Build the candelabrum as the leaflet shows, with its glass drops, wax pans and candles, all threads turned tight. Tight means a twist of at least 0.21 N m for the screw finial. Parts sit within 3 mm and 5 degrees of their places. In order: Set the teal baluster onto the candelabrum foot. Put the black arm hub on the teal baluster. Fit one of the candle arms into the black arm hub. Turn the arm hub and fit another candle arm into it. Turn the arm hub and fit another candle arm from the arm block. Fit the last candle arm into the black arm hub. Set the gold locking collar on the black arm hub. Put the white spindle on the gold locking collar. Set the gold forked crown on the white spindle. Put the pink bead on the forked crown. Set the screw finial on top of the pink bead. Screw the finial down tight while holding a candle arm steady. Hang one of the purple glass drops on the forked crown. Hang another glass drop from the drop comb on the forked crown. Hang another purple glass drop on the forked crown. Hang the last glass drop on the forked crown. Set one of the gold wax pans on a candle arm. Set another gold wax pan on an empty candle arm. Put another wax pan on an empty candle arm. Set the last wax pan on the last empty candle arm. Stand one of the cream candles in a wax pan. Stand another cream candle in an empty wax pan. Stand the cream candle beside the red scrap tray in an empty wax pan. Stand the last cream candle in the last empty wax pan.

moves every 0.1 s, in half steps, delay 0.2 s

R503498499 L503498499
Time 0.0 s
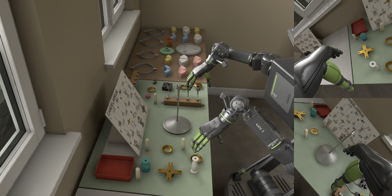C535 R571718586500600500402500480096t515488623i521606624m504606625r487607622l472604602e611701660 L560715474500600500598500519096t515512623i521394624m504394625r487393622l472396602e638705438

hold
R504500497496502498500
R506504492492504494500
R511510488487504491500 L502498501
R513512482480506486500
R518514478474510480500
R521516472470514476500
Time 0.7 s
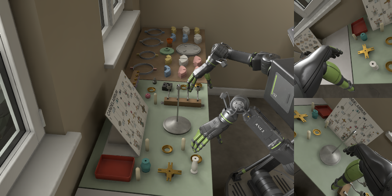C535 R573720584506600492402504482096t515488623i521606624m504606625r487607622l472604602e612702660 L560715474500600500598500519096t515512623i521394624m504394625r487393622l472396602e638705438

R524516470465518471500e512512511
R527514464462522465500
R528510463457526460500
R529506461454530454500
R529500461451534446500
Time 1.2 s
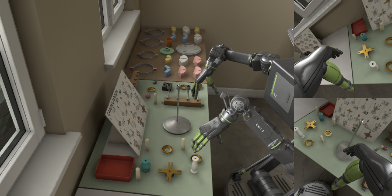C535 R579724574528587459404528493096t515488623i521606624m504606625r487607622l472604602e614706662 L560715474500600500598500519096t515512623i521394624m504394625r487393622l472396602e638705438

R526492462448538438500
R520484465449542432500
R513476471448546425500
R504470475448550416500
R491464482448552409500
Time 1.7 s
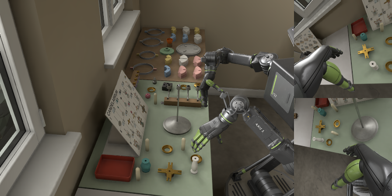C535 R586720562540535416434575499096t515488623i521606624m504606625r487607622l472604602e619713665 L560715474500600500598500519096t515512623i521394624m504394625r487393622l472396602e638705438

R476458490445554400500
R460450500441554394500
R442442509435554389500e523510512
R426436518431550389500e516508508
R411434529427548396500e508508502
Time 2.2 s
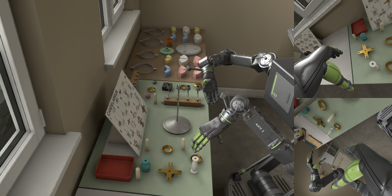C535 R577706559491467406513593466096t515488623i521606624m504606625r487607622l472604602e626717669 L560715474500600500598500519096t515512623i521394624m504394625r487393622l472396602e638705438

R403434536426544407500e499510497
R403438541427542418500e489508490
R404450543433540428500e484506487
R410462544439538435500e480504486
R418480543444538438500
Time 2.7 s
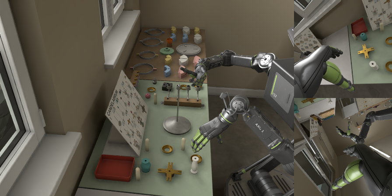C535 R549690571420460455542517411096t515488623i521606624m504606625r487607622l472604602e627719669 L560715474500600500598500519096t515512623i521394624m504394625r487393622l472396602e637705438

R426498541451536437500
R436514537455532435500
R448532536457530434500e476498481
R459546537461530431500e480502483
R472556537462530429500
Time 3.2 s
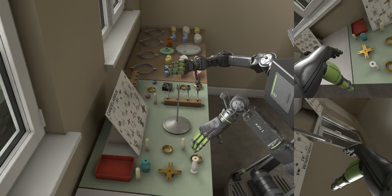C535 R526692584400507496501457410096t515488623i521606624m504606625r487607622l472604602e621718665 L560715474500600500598500519096t515512623i521394624m504394625r487393622l472396602e638705438

R486562540462528429500
R499566542461528431500
R510564543461530431500
R520562539462530434500
R528556537464528437500
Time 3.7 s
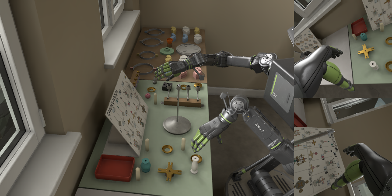C535 R522712595427568506445446436096t515488623i521606624m504606625r487607622l472604602e618717662 L560715474500600500598500519096t515512623i521394624m504394625r487393622l472396602e638705438

R534548535469528442500e500502500
R537538530471526447500e499504497
R537532523472524452500
R535524520476522459500
R531518518482518464500
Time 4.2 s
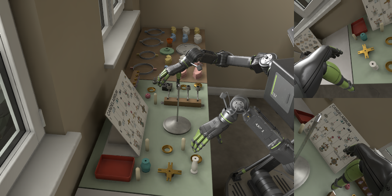C535 R531726603470595494411470466096t515488623i521606624m504606625r487607622l472604602e618717663 L560715474500600500598500519096t515512623i521394624m504394625r487393622l472396602e638705438

R529512514486514470500
R522508509488512478500
R518504505492508485500
R512500504497504492500
R504498500499502497500
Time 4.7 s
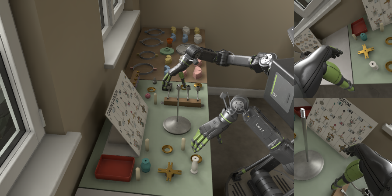C535 R540732607499598479401496484096t515488623i521606624m504606625r487607622l472604602e620717664 L560715474500600500598500519096t515512623i521394624m504394625r487393622l472396602e638705438

R503498499
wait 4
R503496499
R503494499
hold
hold
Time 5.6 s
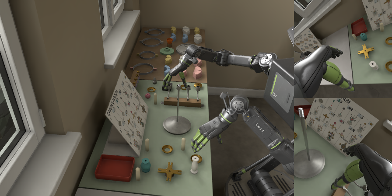C535 R541732608502597477401499486096t515488623i521606624m504606625r487607622l472604602e620717664 L560715474500600500598500519096t515512623i521394624m504394625r487393622l472396602e638705438

R503498499
hold
B502498497
B511493485
B523485468
B534477452
B541471441
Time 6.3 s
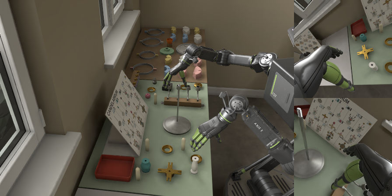C535 R541731610502597478401499488096t515488623i521606624m504606625r487607622l472604602e620717666 L558714476499600500598501518096t515512623i521394624m504394625r487393622l472396602e634705440

B545468435
B544468435
B540471441
B533477452
B523485467
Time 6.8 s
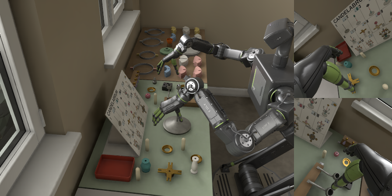C535 R532732649498597477400500507096t515488623i521606624m504606625r487607622l472604602e622717690 L523715514500600500600500498096t515512623i521394624m504394625r487393622l472396602e587705466

B510493485
hold
hold
hold
hold
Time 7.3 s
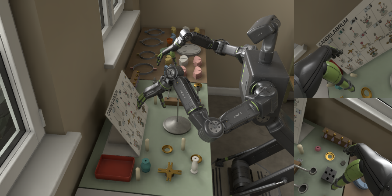C535 R532732675495597477402500520096t515488623i521606624m504606625r487607622l472604602e626716702 L505715543500600500599500486096t515512623i521394624m504394625r487393622l472396602e567705482

hold
hold
hold
hold
R504496497
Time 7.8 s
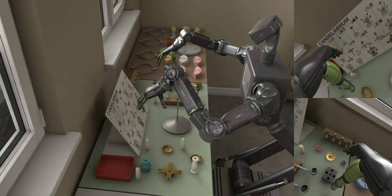C535 R532732674495597478402500520096t515488623i521606624m504606625r487607622l472604602e626717702 L506715542500600500599500486096t515512623i521394624m504394625r487393622l472396602e567705482

hold
Ri499500500m500496500
Ri498500500m500476497r500484501l500495502
Ri496500500m501449480r500456492l502471507
Ri495500500m502445456r502438465l506442491
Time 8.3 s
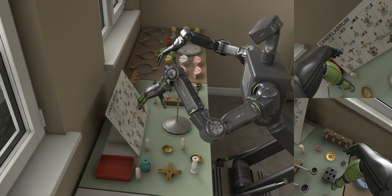C535 R533732674495597478402499520096t515488623i521606624m504606625r487607622l472604602e626716702 L506715542500600500599500486096t515512623i521394624m504394625r487393622l472396602e567705482

Rm502466457r503453448l507442463
Rm501488474r502479458l505468455
Rm500497492l501493470
Rm500499495l500500490
Rr500500498l501500498
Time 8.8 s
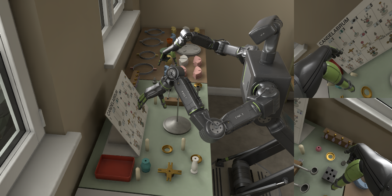C535 R533732674495597478402499520072t515488623i516604624m506545582r490540580l479539582e626716702 L506715542500600500599500486096t515512623i521394624m504394625r487393622l472396602e567705482

Rr500500498l501500498 Li499500500m500504500
Rr500500498 Li498500500m500524497r500516501l500505502
Rr500500498l500500498 Li496500500m501550480r500543492l502529507
Rl500500498 Li495500500m502555456r502562465l506558491
Rr500501499 Lm502534457r503548448l507558463
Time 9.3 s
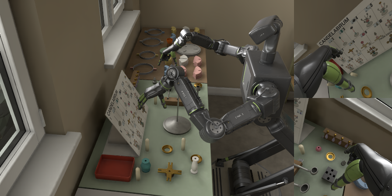C535 R533732674495597478402499520071t515488623i515604624m506543575r490539568l479539562e626716702 L506715542500600500599500486096t515512623i520394624m504402625r487397622l472397603e567705482

Rr500501499 Lm501512474l505532455
Rl500500499 Lm500503492r501503480l501507470
Lm500501495r500500495l500500490
R501500498t500503501i500497501 Lt500497501i500503501r500499496l500500494
R503516499496500500500t500512501i500488501 L499510484504494502500t500488501i500512501
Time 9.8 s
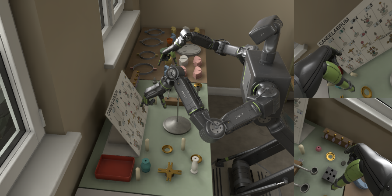C535 R533732674495597478402499520071t515488623i515604624m506543575r490540566l479539560e626716702 L506715542500600500599500486071t515512623i515396624m506456579r490461570l479461565e567705482

R503538499490502502500t500511501i500488501 L495524466508486502500t500489501i500512501
R503562499485504504500t500510501i500493500 L492538445514478503500t500487500i500511499r500500499
R504582497481506506500t500510501i500493501m500500499r500500499l500500499 L490550432518474505500t500489500i500510500
R504594500479506505500t500502500i500499500r500499500l501500500 L490556423520470505500t500488500i500511500
R504594500478506504500t500509500i500490500r500500499l501500499 L490556423522470505500t500489500i500505500
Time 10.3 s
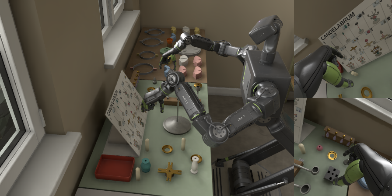C535 R533740674493596471402500521053t515499625i515591626m506543575r490540566l479539560e630719702 L505720535498600506600502495052t515500624i515410626m506456575r490460566l478461559e571709477

R503580499483504503500t501525498i502474497m500500497r500500498l501501498 L489556425522468505500t500496500i500504500
R503560499492502503500t500502500i500499500m500500501r500501500l500501500 L489556425520468505500t500497500i500503500
R502532501t499491499i499512499m500500501r500500501l500500501 L489556425520470505500t500499500
Rt499484500 L489558425520470505500t501486498i501515498m500500498r500500498l501499499
R501498498500500500500 L489558425520468505500t500497500i500504500m500500499r499500500l501500500e544506471
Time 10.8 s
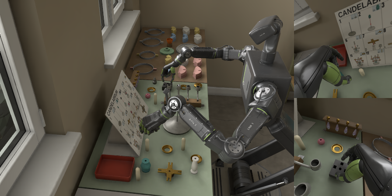C535 R533762673489589457403500526024t516519625i516572625m506543572r490540564l479539558e637727701 L501735516490597524597504525034t515487624i515420626m506456575r490460566l478461559e586718464

Ri500502500 L490556428521470504500t499501500i499497500r500500501
L492554445514476503500t499506501m500500501r500500501l500500501
L496548464508486502500
L499530484504494502500t500501500
L500510496
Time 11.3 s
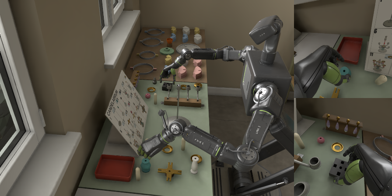C535 R533764673489589457403500526049t515503625i515590625m506543574r490540566l479539559e638728701 L497751498479590537587500550029t515484624i515423625m506456574r490460566l479461559e597720457

hold
hold
hold
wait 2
L504494502
hold
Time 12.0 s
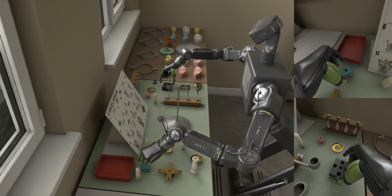C535 R533764673489589457403500526049t515503625i515590625m506543574r490540566l479539559e638728701 L496756496477590538585500552030t515485624i515422625m506456574r490460566l479461560e598721456

L503496499
hold
hold
R502514501 L502516501
R502530501 L502530501500498500500
R502532501 L502530501
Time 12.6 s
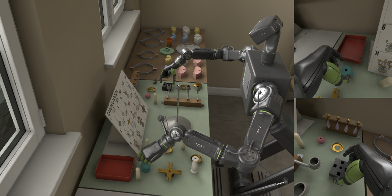C535 R533764673488589457403500526049t515503625i515590625m506543574r490540566l479539559e638728701 L496755496477590538585500552030t515485624i515422625m506456574r490460566l479461560e598721456

R502522501 L501520498
L503510499
hold
hold
R502498501
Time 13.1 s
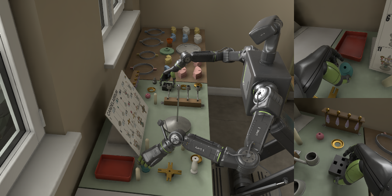C535 R533770674489589457403500526049t515503625i515590625m506543574r490540566l479539559e638730700 L497762496477590538585500553030t515485624i515422625m506456574r490460566l479461560e599724457

hold
hold
hold
R502498501
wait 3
Lt500495500i500505500
hold
L500500500t500495500i500505500
Lt500496500i500505500
Lt500496500i500505500
Lt500496500i500505500
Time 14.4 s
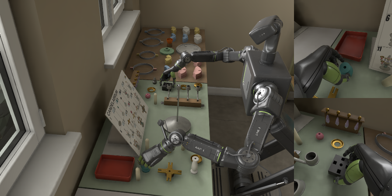C535 R533770674489589457403500526049t515503625i515590625m506543574r490540566l479539559e638730700 L496762496477590537585500553024t515480624i515426625m506457574r490460566l479461560e599724457

Lt500501500i500502500
Lt501492498i501508498m500500499r500500499l500500499
L503498499t501483496i502516496m500500497r500500497l500500497
Lt502477493i503522493l501500497
L503494499t502478494m500500497r500500497
L502490501t502478494i503522493m500500497r500500497l501499498
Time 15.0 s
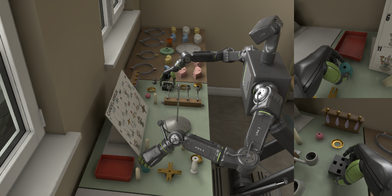C535 R533770674489589457403500526049t515503625i515590625m506543574r490540566l479539559e638730700 L496762496477590537585500553018t515477624i515431625m506457573r490460565l479461559e599724457

L504472504502502501500m500500497r500500497l501500498
L509452513502506501500m500500497r500500497l500500498
L520436535500516500500m500500497r500500497l500500498
L533430559500526500500
L539428569500530500500m500500497r500499497l500499498
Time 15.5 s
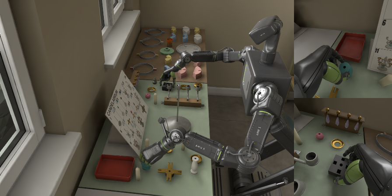C535 R533770674489589457403500526049t515503625i515590625m506543574r490540566l479539559e638730700 L497757497477589539586500551017t515476624i515431625m506456568r490460561l479460555e599722456

L540426572500530500500
L538428571500532500500
L538428571500532500500m500499498r499499499l500499499
L540428572500532500500e471484512
L540428572500530500500e467484517
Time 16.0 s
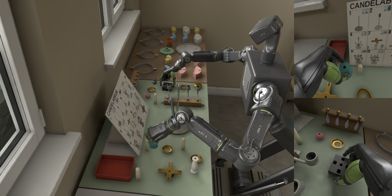C535 R533770674489589457403500526049t515503625i515590625m506543574r490540566l479539559e638730700 L506740513487590542595500530017t515476624i515432625m506456564r490459557l479459552e596718456

L538428571501530498500t501478494r500498499e461486523
L538428571501532498500
L538430571500532500500
L538428571502530501500
L540428572502530501500
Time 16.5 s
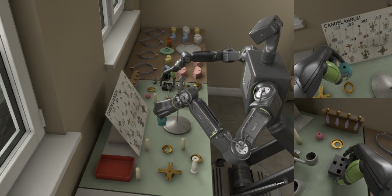C535 R533770674489589457403500526049t515503625i515590625m506543574r490540566l479539559e638730700 L518719534501590544600500498018t515476624i515431625m506455563r490457556l478458551e587714461

L540428572500530500500
L538428571501530498500
L538430571501530498500
L536434565500530500500
L533440559502526501500
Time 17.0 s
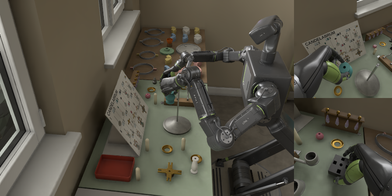C535 R533770674489589457403500526049t515503625i515590625m506543574r490540566l479539559e638730700 L528702552512590542596500473018t515476624i515431625m506455563r490457556l478459551e573707474

L524462541502516501500
L516484522
L508496506500502500500
hold
hold
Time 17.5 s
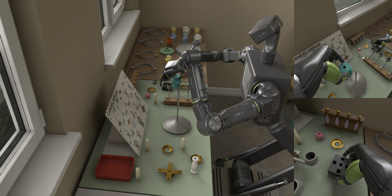C535 R533770674489589456403500526049t515503625i515590625m506543574r490540566l479539559e638730700 L536688567521590539588500453018t515476624i515431625m506455563r490457556l478459551e565700486

hold
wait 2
L502498496
L503498495
hold
hold
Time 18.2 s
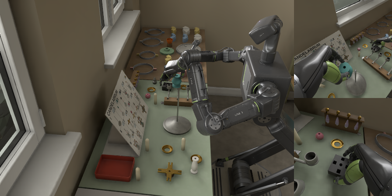C535 R533770674489589456403500526049t515503625i515590625m506543574r490540566l479539559e638730700 L537688568521590538588500452018t515476624i515431625m506455563r490457556l478459551e565700486

hold
L512500520
L524502541
L525506544
L518508531
L511508514
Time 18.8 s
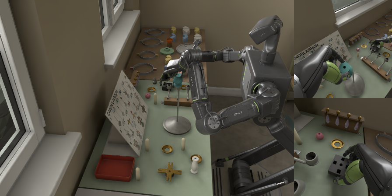C535 R533770674489589457403500526049t515503625i515590625m506543574r490540566l479539559e638730700 L539689572521590538588500452018t515476624i515431625m506455563r490457556l478459551e564700488

L504506500
L502504496
L502504496
L501506498
L501506498
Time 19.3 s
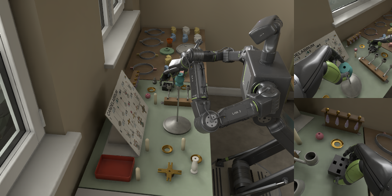C535 R533770674489589457403500526049t515503625i515590625m506543574r490540566l479539559e638730700 L541691576521590538588500452018t515476624i515431625m506455563r490457556l478459551e563701490

hold
hold
hold
L502518496
L502544496
